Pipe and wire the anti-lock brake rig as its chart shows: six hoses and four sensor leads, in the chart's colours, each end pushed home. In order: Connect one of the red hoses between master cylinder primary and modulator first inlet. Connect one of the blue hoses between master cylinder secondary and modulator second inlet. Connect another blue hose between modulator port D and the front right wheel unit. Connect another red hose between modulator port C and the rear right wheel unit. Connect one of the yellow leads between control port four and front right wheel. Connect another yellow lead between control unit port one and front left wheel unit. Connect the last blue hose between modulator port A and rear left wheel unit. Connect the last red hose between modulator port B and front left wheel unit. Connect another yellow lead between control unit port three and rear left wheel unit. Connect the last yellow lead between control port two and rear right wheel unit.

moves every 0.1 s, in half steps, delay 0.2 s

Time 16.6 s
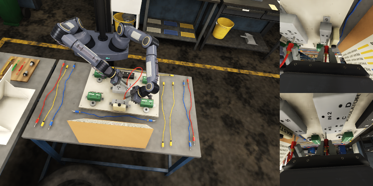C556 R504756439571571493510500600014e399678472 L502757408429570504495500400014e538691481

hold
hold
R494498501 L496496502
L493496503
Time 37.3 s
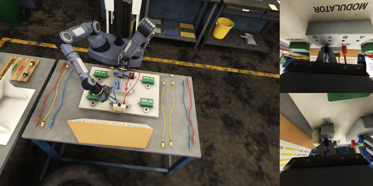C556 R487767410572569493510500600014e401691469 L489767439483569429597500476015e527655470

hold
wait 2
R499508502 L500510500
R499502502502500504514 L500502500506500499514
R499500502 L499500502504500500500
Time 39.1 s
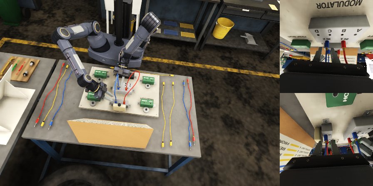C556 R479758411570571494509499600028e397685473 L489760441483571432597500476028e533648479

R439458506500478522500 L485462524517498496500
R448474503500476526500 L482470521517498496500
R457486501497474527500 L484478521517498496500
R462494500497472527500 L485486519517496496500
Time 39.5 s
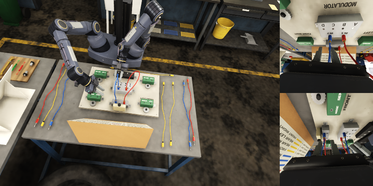C556 R463745413560580503495500600028e396675478 L486749446486578439598500478028e538640496

R466500497496474526500 L485488519517496496500
R470504495493474526500 L485492519518498497500
R472506496492474528500 L485494519518498497500
R477508495492474528500 L486496517518498497500
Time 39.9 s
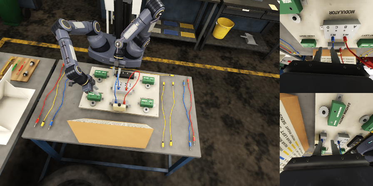C556 R455745412542590511475500597028e402675476 L482746450490585449598500480028e539639499

R477510492491474525500 L486496517519498496500
R478508490489474524500 L488498516519498496500
R478508490488474523500 L488498516519498496500
R482506491487476520500 L489500517518498497500
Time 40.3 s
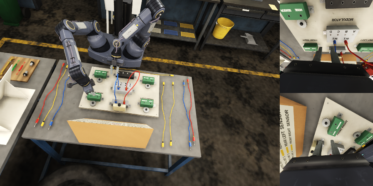C556 R449746410521597511456500590028e408674475 L479745454493592461598500481028e538639496

R484504492488480519500 L490500515517498496500
R487500494489484514500 L492500512514498497500
R490500496492488509500 L495500508511498498500
R496500500497494505500 L496500507
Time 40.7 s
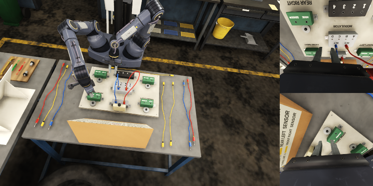C556 R446748408507600505443500582028e411673475 L477745456495596473599500483028e537640494

R499500502 L498500503502500501500
hold
L502498501
hold
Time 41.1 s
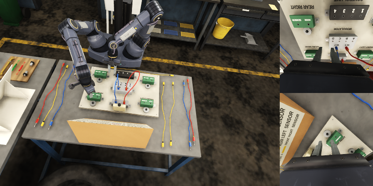C556 R445748407502600502439500579028e411672475 L476746457496597478599500484028e537641492

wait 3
R501500503
hold
hold
R501498503
B500497501
B498487503
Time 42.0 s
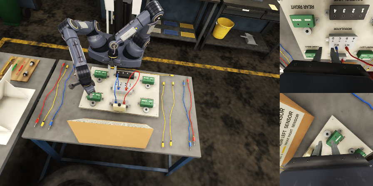C556 R445748407502600502439500579028e411672475 L476745457496597478599500483028e537641492

B496473505
B495459508
R491498504498500499500 B494450510
B493444511
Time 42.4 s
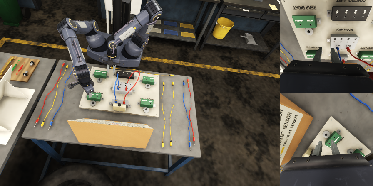C556 R439748409502600502438499578028e402671478 L470745459496597478599501485028e527641497

B493441512
B493444512
B493450510
B495459508
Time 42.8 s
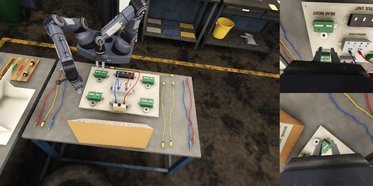C556 R419748415502600502435500576028e381672482 L448745467497597477599500488028e505641506

B497471506
B498485503
hold
hold
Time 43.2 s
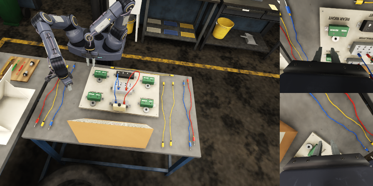C556 R407748418502600502433500575028e369672485 L434745471498597477600500490028e493641510

hold
hold
hold
hold
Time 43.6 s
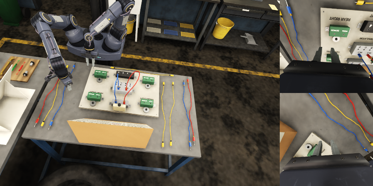C556 R407748419502600502433500574028e369672485 L435745471497597477600500490028e493641510

R501498503
hold
hold
R496498495495496504500 L496500502506498499500
R494498487492490509500 L493500503511498498500
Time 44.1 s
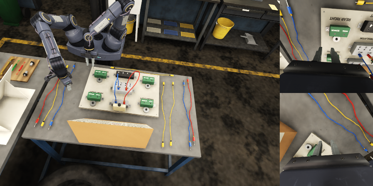C556 R407748419502600502433500574028e369671485 L435745471497597477600500490028e493641510

R489500481488484511500 L487504509517498499500
R485502479484480514500 L482506517523498498500
R478502474483478515500 L476508523525498497500
R475504468480476516500 L469512526527496498500
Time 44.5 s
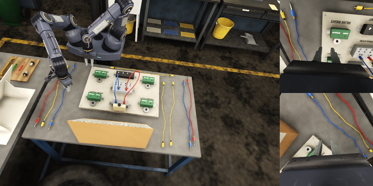C556 R405749415494600493426500567028e371671485 L432746472499599490600500492028e491643505

R475508461479476515500 L466516528529496499500
R476508456479476515500 L461518532530496498500
R474512452477476514500 L458520532530496498500
R472512447475476513500 L452522534532496499500
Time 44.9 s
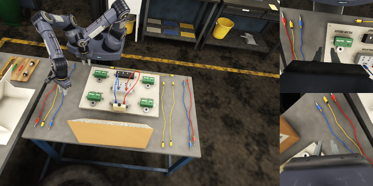C556 R400750406486596477415500552028e371670485 L425750478501599511600500495028e485648496

R472514444476476511500 L449524536533496500500
R473518442477476509500 L446526537533496500500
R472520440476476508500 L445528538532496499500
R470522436474476507500 L441532541533496500500
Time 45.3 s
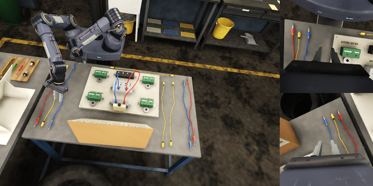C556 R394754393484589458407500536028e370673484 L414755485501594535600500498028e476657484

R469528433474478507500 L439536540533496500500
R471534430474478507500 L436540540535496501500e451582450
R474540436478480505500 L443540537529496502500e456582458
R478542446480482502500 L451540533525496502500
